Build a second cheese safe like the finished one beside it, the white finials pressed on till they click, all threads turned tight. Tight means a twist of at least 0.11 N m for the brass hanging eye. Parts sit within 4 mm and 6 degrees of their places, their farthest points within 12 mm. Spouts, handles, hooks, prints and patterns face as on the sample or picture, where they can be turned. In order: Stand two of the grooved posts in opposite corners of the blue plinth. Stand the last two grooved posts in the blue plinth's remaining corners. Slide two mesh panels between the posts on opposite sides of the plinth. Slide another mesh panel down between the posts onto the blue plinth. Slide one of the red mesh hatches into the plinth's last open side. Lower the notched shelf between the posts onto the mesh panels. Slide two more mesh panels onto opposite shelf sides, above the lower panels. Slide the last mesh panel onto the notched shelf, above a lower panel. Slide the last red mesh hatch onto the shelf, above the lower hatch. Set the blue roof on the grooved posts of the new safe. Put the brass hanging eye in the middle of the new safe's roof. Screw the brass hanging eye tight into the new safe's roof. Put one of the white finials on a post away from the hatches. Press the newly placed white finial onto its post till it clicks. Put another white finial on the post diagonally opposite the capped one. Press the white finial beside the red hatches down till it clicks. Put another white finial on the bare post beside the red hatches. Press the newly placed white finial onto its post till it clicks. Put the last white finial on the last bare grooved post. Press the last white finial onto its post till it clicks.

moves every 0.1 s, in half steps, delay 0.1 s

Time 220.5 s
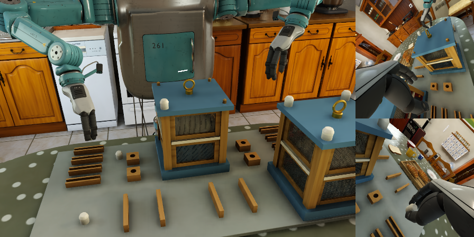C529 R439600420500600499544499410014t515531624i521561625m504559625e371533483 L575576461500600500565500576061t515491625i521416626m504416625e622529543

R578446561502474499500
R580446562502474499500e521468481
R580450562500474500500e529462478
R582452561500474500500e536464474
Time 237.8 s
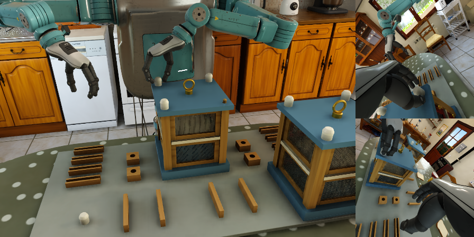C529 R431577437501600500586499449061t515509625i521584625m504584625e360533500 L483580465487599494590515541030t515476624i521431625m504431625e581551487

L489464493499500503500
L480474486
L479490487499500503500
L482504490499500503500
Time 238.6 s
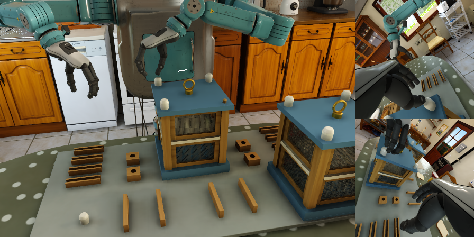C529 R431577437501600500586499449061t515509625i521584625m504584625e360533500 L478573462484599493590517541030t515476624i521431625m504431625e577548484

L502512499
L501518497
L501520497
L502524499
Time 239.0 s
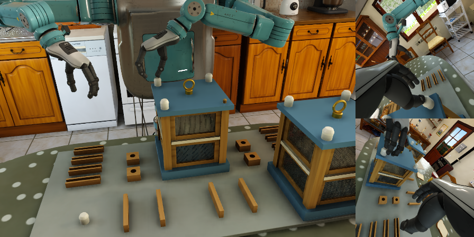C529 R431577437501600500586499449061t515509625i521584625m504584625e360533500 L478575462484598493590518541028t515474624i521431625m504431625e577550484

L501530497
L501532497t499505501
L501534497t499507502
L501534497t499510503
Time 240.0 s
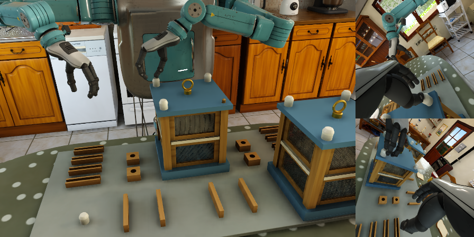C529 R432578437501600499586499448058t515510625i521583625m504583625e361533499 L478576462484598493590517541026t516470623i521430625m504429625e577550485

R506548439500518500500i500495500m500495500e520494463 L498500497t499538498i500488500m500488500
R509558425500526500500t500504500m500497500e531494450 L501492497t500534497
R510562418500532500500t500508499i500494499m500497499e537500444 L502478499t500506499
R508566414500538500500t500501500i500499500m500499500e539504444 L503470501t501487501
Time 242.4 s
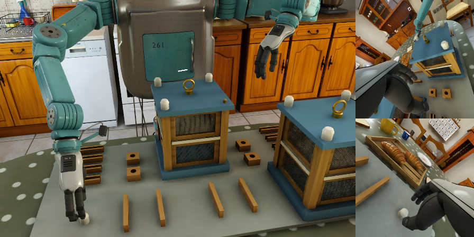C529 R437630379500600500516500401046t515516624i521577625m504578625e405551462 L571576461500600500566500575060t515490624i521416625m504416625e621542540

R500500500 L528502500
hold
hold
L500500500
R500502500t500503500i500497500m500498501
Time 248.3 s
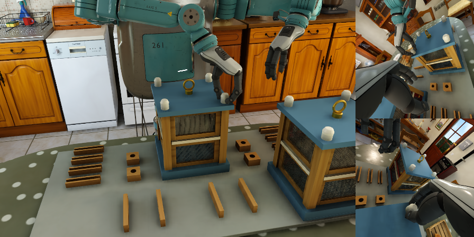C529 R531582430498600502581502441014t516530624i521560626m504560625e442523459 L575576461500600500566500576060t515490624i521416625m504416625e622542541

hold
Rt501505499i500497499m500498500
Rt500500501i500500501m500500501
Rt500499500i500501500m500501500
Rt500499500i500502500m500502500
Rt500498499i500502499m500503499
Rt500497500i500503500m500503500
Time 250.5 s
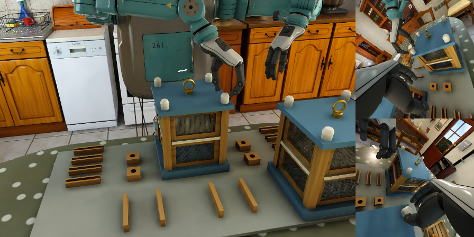C529 R532575429498600502581502441030t515524625i521569626m504569625e442521460 L575576461500600500566500576060t515490624i521416625m504416625e622542541

R520504486
R513510490
R507506496499500498500
hold
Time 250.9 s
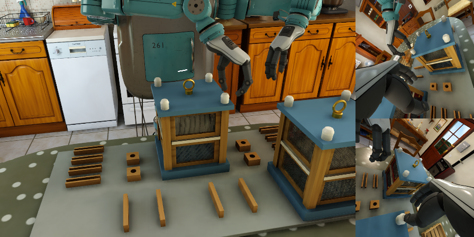C529 R536574427499600500581501441030t515524625i521569626m504570625e446522461 L575576461500600500566500576060t515490624i521416625m504416625e622542541

hold
hold
R499506498
R499512498
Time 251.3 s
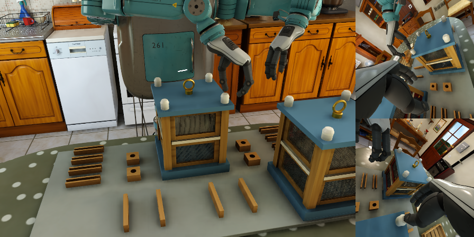C529 R536575426500600500581500441030t515524625i521569626m504569625e446522461 L575576461500600500566500576060t515490624i521416625m504416625e622542541

R500518500e500502500
R500520500e500504500
R500526500e502508499
R499532498
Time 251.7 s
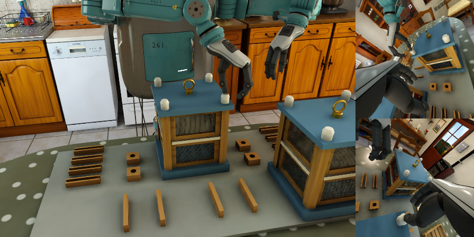C529 R536576427500600500581499441030t515524624i521569626m504570625e446522461 L575576462500600500566500576060t515490624i521416625m504416625e622542541

R498536497
R499540498
R499540498
hold
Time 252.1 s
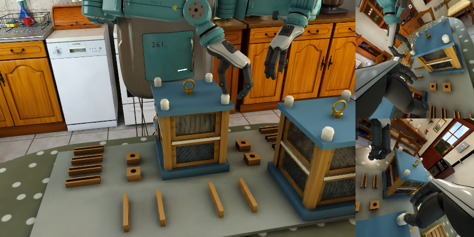C529 R536576427500600500581500441030t515525624i521569626m504570625e447523461 L575576462500600500566500576060t515490624i521416625m504416625e622542541

R498540497t500499501
hold
R498538497t500496501i500503500m500503500
R499528498t500489501i500508500m500508500
R501514497t500481501i500513500m500513500
R501502497t500477500i500512500m500512500
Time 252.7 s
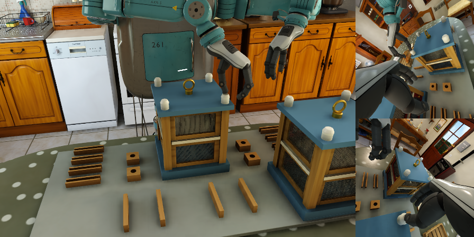C529 R536576427500600501581501441033t515524624i521572626m504572625e447523461 L575576462500600500566500576060t515490624i521416625m504416625e622542541

R499490498t500477500
R499478498t500489500
R497470499t500502500
R490460499t500507500
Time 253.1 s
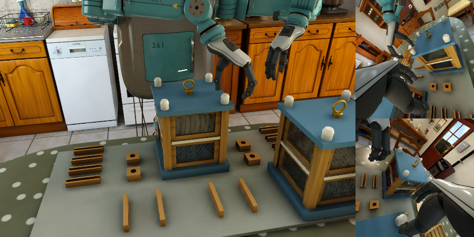C529 R536574426500600500581500441068t515501624i521584626m504584625e447522461 L575576461500600500566500576060t515490624i521416625m504416625e622542541

R477452500500498500500t500507500
R449456504e447470496
R422466506500498500500e417472498
R402480507500496500500e400480499
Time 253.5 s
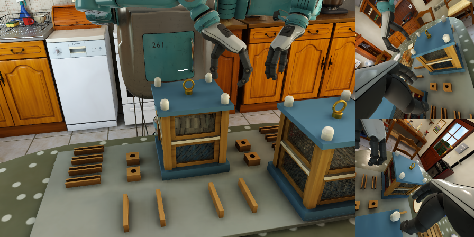C529 R528564427500600499581500442061t515508624i521584626m504584625e435515461 L575576461500600500566500576060t515490624i521416625m504416625e622541541

R392490506e391490504
R390498507503496501500e391502508
R388502508503496501500e393510514
R387506509501494502500e395512522
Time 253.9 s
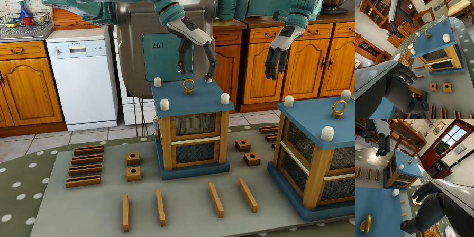C529 R508562428500600499583499444060t515509624i521584626m504584625e418514461 L575576461500600500566500575060t515490624i521416625m504416625e622542541

R388508508e397514530
R390506507500496500500e405518535
R388506508503496501500e409518542
R388504508503496501500
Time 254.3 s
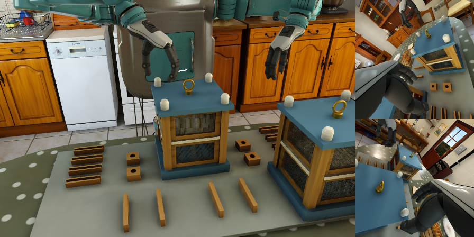C529 R484564429500600499585499447060t515509624i521584626m504584625e395518467 L575576461500600500566500575060t515490624i521416625m504416625e622542541

R396502508501496502500
R418500506
R444498503
R470498501
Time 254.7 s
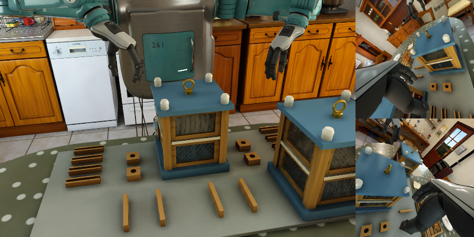C529 R463564431500600499586499449060t515509624i521584626m504584625e379522477 L575576461500600500566500575060t515490624i521416625m504416625e622542541

hold
hold
R502500499500500500500
hold
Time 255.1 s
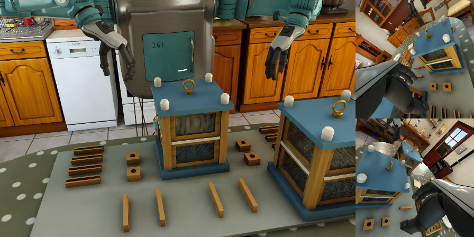C529 R459564431500600500586500449060t515509624i521584626m504584625e377523479 L575576461500600500566500576060t515490624i521416625m504416625e622542541

hold
hold
hold
hold
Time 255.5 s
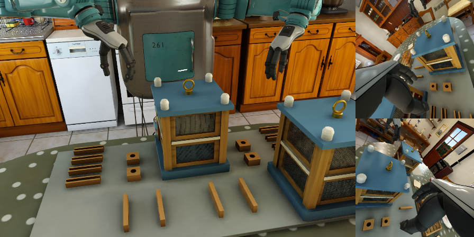C529 R459564431500600500586500449060t515509624i521584626m504584625e377523479 L575576461500600500566500576060t515490624i521416625m504416625e622542541

hold
hold
hold
hold
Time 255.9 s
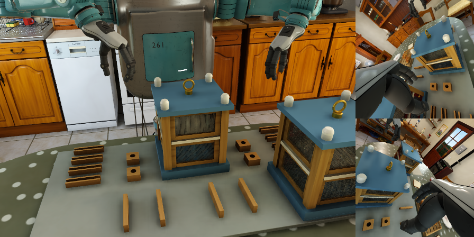C529 R459564431500600500586500449060t515509624i521584626m504584625e377523479 L575576461500600500566500576060t515490624i521416625m504416625e622542541

done
